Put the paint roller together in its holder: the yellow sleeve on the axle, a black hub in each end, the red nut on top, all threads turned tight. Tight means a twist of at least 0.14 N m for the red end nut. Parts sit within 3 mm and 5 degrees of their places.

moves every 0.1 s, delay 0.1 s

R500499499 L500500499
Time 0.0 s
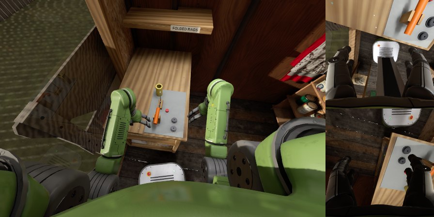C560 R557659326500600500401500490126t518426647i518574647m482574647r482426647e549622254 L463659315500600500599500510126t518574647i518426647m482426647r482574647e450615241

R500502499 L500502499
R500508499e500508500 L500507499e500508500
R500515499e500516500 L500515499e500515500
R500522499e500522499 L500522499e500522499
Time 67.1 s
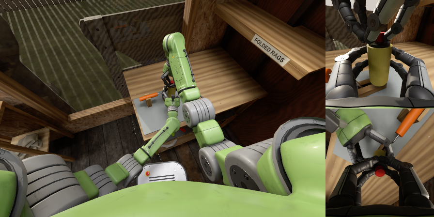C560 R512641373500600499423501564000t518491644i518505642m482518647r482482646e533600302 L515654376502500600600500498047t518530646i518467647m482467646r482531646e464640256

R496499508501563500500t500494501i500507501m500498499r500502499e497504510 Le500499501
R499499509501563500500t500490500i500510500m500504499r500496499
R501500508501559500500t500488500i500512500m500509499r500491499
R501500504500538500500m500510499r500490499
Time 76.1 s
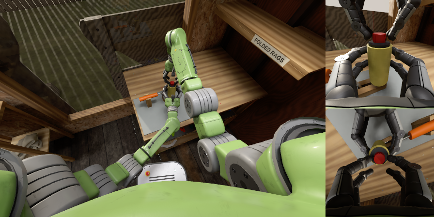C560 R515641381500600499400500495032t518475646i518524646m482523646r482476646e533591307 L515655376502500600600500498047t518530646i518467647m482467646r482531646e464640256

R492499494500441500500t500506501i500494501m500493501r500507501e496500498
R493499493501446500500t500507501i500494501m500498501e497503497
R495500494500465500500t500508498i500488497m500489497r500511497
R498499497500486500500t500518493i500475489m500475489r500524489
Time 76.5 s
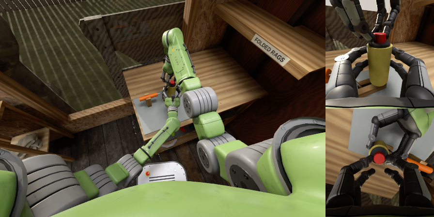C560 R511640379500600499436500424023t518481647i518519647m482519647r482481647e532589306 L515654376502500600600500498047t518530646i518467647m482467646r482531646e464640256

Rt500527485i500463478m500464479r500534479 Lt500484495i500523494m500522494
R500499499t500528485i500462477m500470481r500529482
Rt500528486i500461478m500475485r500525485
R500498499500504500500
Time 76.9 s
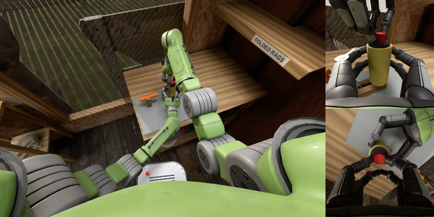C560 R511641379500600499446500416018t519483646i518517646m482505641r482495641e532589306 L515654376502500600600500498047t518530646i518467647m482467646r482531646e464640256

R502498501500522500500i500461477m500475484r500525485
R505498504500542500500i500461478m500475484 Li500525493m500523494r500480495
R507499504500553500500t500527487i500462479m500476485r500524486e502505506
R508499503500555500500
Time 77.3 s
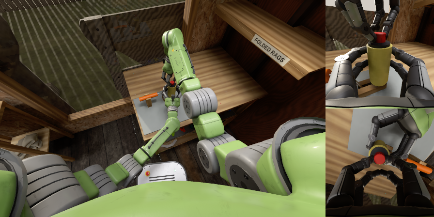C560 R512641380500600499423500436017t518483646i518517646m482505642r482495642e532591307 L515654376502500600600500498047t519530646i518467647m482467646r482531646e464640256

R508498501500555499500t500526487i500463479m500477486r500523486
R509498500500555499500t500525488i500464480r500522487 Lt500483495r500479494
R509498498501555500500t500524488m500478487
R508499496501553500500i500465481r500521488
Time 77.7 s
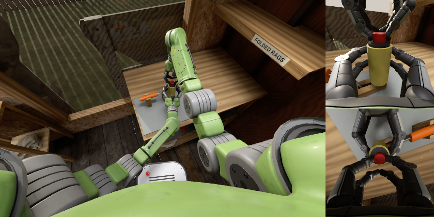C560 R515641381500600499400500509018t518483646i518517646m482505642r482495642e533594308 L515654376502500600600500498047t519530646i518467647m482467646r482531646e464640256

R506499495500544500500t500524489m500479488
R504499495499535500500
R503498496500529500500
R503498496500528499500t501523489i500466482r500520488
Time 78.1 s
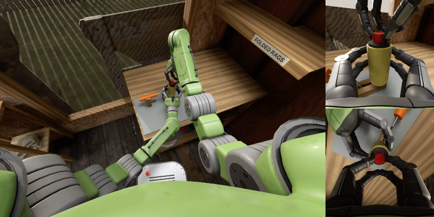C560 R518641380500600500426500567018t518483646i518517646m482505642r482495642e535599307 L515654376502500600600500498047t519530646i518467647m482467646r482531646e464640256

R502498495500527500500m500480488r500520489e501502500
R502498495500528500500r500519489e501501499
R502499494500528500500e501500498
R501499494500528500500i500467483m500480489e501499498
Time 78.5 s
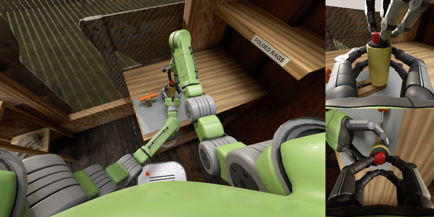C560 R519641378500600500458500591018t519483646i518517646m482505642r482495642e535601306 L515654376502500600600500498047t519530646i518467647m482467646r482531646e464640256

R500498494500527500500e501498497 Le501499501
R500498494500527500500e501499498
R500498495500528500500e500501498
R499498495500528500500e500503499
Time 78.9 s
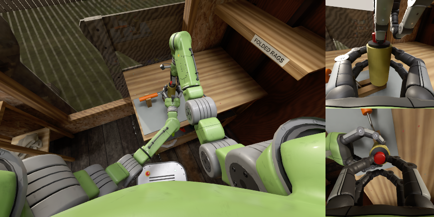C560 R520641376500600499496501600018t519483646i518517646m482505642r482495642e536601304 L515655376502500600600500498047t519530646i518467647m482467646r482531646e464640256

R499499494500528500500t500522490m500481489e500504498
R499499495500526500500t500517493i500474488m500485492r500514492
R499498496500517500500t500506498i500491497m500495498r500505498
Rt500499500i500501500m500501500r500499500
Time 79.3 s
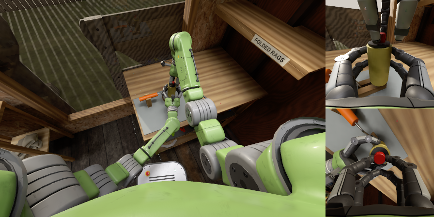C560 R519641375500600499535500594018t519483646i518517646m482505642r482495642e536602303 L515654376502500600600500498047t519530646i518467647m482467646r482531646e464640256

Ri500501500m500501500r500499500
Rt500499500i500501500m500501500r500499500
Rt500498500i500501500m500502500r500498500
Rt500495500i500505500m500508501r500492501
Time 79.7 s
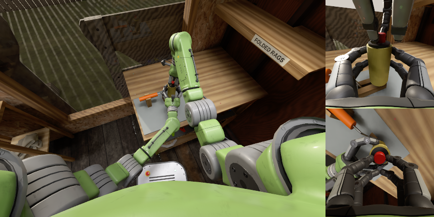C560 R519641374500600499540500592023t519481647i518520647m482507643r482492643e536602303 L515654376502500600600500498047t519530646i518467647m482467646r482531646e464640256

Rt500490499i500510499m500516502r500485502
Rt500493500i500508500m500516503r500484503
Rt500497500i500504500m500512502r500488503
Rm500507501
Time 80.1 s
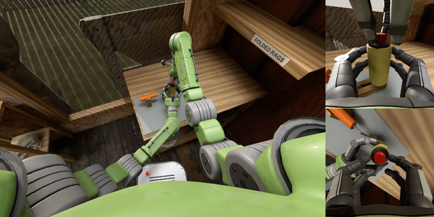C560 R519641375500600499540500592040t519472646i518528647m482522645r482478645e535602303 L515654376502500600600500498047t519530646i518467647m482467646r482531646e464640256

Rm500504501r500496501
hold
hold
R500488498t500499500m500501500 Lt500492498i500513498m500512498r500489498
R499475496r500499500 Lt500499500i500501500m500501500r500499500
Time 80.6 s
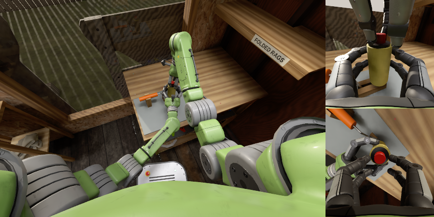C560 R519640374500600499540501592039t519473647i518528647m482527647r482473647e535602303 L515654376502500600600500498047t519530646i518467647m482467646r482531646e464640256

R499461491e500467495 Lt500501500i500499500m500499500r500501500e500501501
R499455485e501458489 Lt500501500i500499500m500499500r500501500e500502501
R500460484e502463488 Lt500502500i500498500m500498500r500502500e500502501
R500471487 Lt500502500i500498500m500498500r500502500
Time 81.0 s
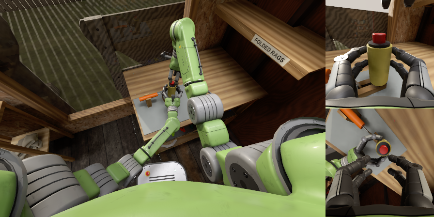C560 R519625371500600500540500592040t519472647i518528647m482528647r482472647e536591301 L515654376502500600600500498052t519533646i518465647m482465647r482533646e464641256

R500485492 Lt500509500i500492500m500492500r500509500
Li500494500m500493500
Lm500495500
L499499497
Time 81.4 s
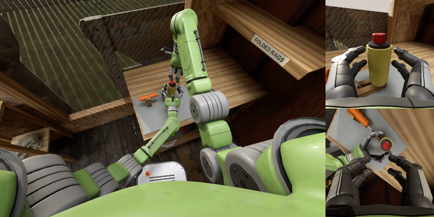C560 R519619368500600500540500592040t519472647i518528647m482528647r482472647e536584298 L515654376502500600600500498066t519541646i518459647m482459647r482540647e464641256

R499499499 L499499486
L499499473
L499500459
L499499451
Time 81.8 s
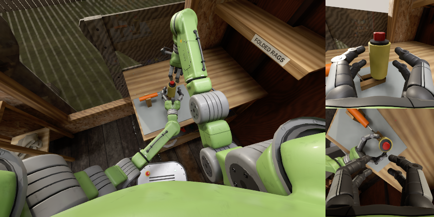C560 R519619368500600499540501592040t519472647i518528647m482528647r482472647e536584298 L515654369502500600600500498067t519542646i518459647m482458647r482542646e462642252

L499499455
L499499467
L499500482
hold
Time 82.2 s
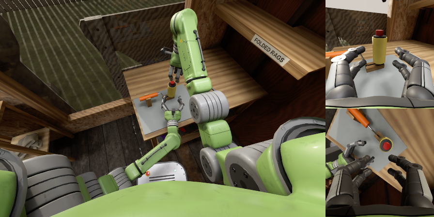C560 R519619369500600499540501592040t519472647i518528647m482528647r482472647e536584299 L515654353502500600600500498067t519542646i518458647m482458647r482542646e454643244

hold
hold
R498501496500477500500t500501500i500499500m500499500r500501500 L500499510
R496503494500453500500m500499500 L500499522
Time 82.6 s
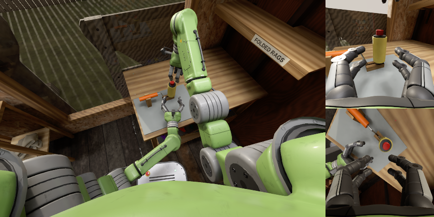C560 R519619368500600499538501593040t519472647i518528647m482528647r482472647e536584298 L515654353502500600600500498067t519542646i518458647m482458647r482542646e453643243

R495504495500442500500m500499500e499500496 L501499533e508498508
R496505497500441501500m500501500e499504498 L500500539e518495522
R498506498500441501500m500501500e500504499 L501500537e517494522
R499506498500441500500e500503499 L501499530t500497500i500503500m500503500r500497500e514494520
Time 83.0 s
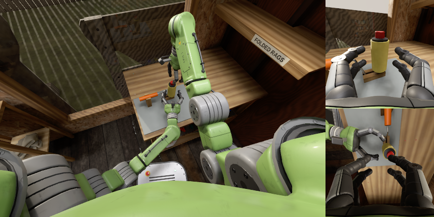C560 R517622367500600499458500591039t519473647i518527647m482527647r482473647e536584297 L515654367502500600600500498067t519542646i518458647m482458647r482542646e459643249

R500506499500442500500e500503500 L500500522t500491500i500508500m500508500r500492500e510497516
R501506501500442500500e500503502 L500499518t500488500i500512500m500512500r500488500e508496514
R502507503500441500500e501503504 L500499511t500493500i500511499m500511499r500489499
R502508505500441500500e501503505 Lt500499500i500501500m500501500r500499500
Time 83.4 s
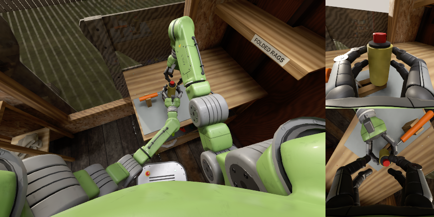C560 R518625367500600499405500530038t519473647i518527647m482528647r482473647e536585296 L515655377502500600600500498051t519533646i518466647m482466647r482533647e464641256

R502509507500441500500e500503507 Lt500495499i500509498m500509499r500493499
R503508509500441500500e501500507 L500499499t500483496i500525493m500524494r500477494
R503508510500442501500i500501500e500501508 Lt500473491i500538485m500538486r500463486
R502508510500442501500e500501509 Lt500473491i500538485m500538485r500463485
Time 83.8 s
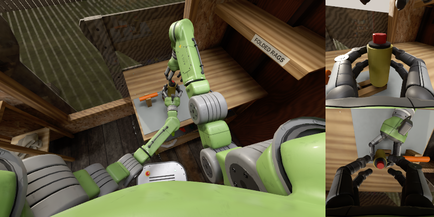C560 R519628371500600499414500449038t519473647i518527647m482528647r482473647e536586299 L515654377502500600600500498048t519531646i518468646m482468647r482531646e464641257

R502509510500441500500e500502509 Lt500476492i500534488m500534488r500467488
R501507510501441500500e499502509 Lt500479494i500531490m500531490r500470490
R500508509501441501500e499505509 Lt500481494i500529491m500528491r500472491
R500508508501442501500e499504508 Lt500482495i500528492m500527492r500474492e500497501
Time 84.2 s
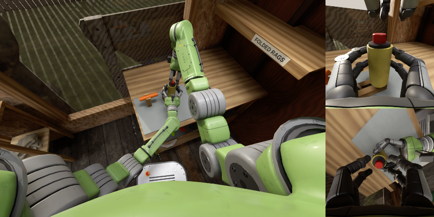C560 R519631376500600499481499402039t519473647i518528647m482528647r482473647e536585302 L515654377502500600600500498047t519531646i518468646m482468646r482531646e464640256

R499507508501442500500e498503508 Li500527492m500526492r500475492
R497507507501441500500e497503508
R494509505500441500500e497503507 Lt500483495i500526492m500525492r500475493
R493507505500441501500e496503506 Li500526493r500476493
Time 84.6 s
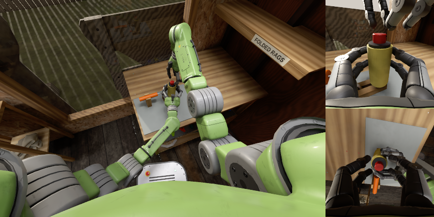C560 R519635379500600499560499420039t519473647i518528647m482528647r482473647e535587305 L515654377502500600600500498047t519531646i518468646m482468646r482531646e464640257

R492506503500441501500e496503505 Le501497501
R491506502501441501500e496503503
R491505500501441500500e496503502
R491506498500442500500e496503501 L500500499
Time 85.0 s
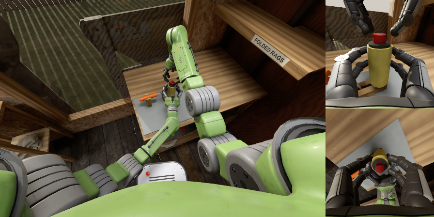C560 R515639381500600499600500492039t519473647i518528647m482528647r482473647e534588307 L515655377502500600600500498047t519531646i518468646m482468646r482531646e464640256

R491504496500442501500e496501499
R492503495500445501500e497501498 L500500499
R495502496500464500500 L500500499
hold
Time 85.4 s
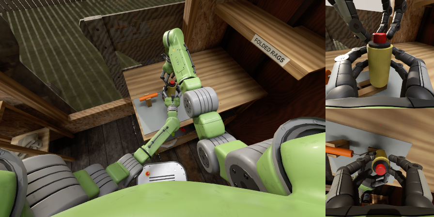C560 R512641380500600499576500565039t519473647i518528647m482528647r482473647e532589306 L515654377502500600600500498047t519531646i518468646m482468646r482531646e464640257

R500499499500498500500
hold
Rt500502500i500497500m500497500r500502500
R500500500501502500500t500504499i500493499m500494499r500506499
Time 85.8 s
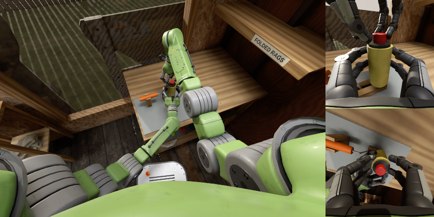C560 R512641380500600499573500569039t519473647i518528647m482528647r482473647e532589306 L515654377502500600600500498047t519531646i518468646m482468646r482531646e464640257

R500500502501504500500t500502500i500498500m500498500r500502500
R500500501500505500500t500506500i500494500m500494500r500506500
R500499500500505500500t500510500m500491500
Rt500504500i500495500m500496500
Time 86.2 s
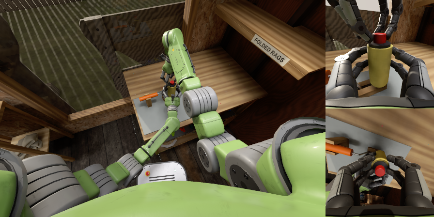C560 R512641381500600500576500565029t519478646i518522647m482523646r482478646e532589307 L515654377502500600600500498047t519531646i518468646m482468646r482531646e464640257

Rt500504500i500495500r500505500
Rt500502500i500495500m500501500r500505500
R501500499500504500500t500504499i500495498m500493498r500506498
R504500501500525500500t500512495i500483492m500479492r500519492
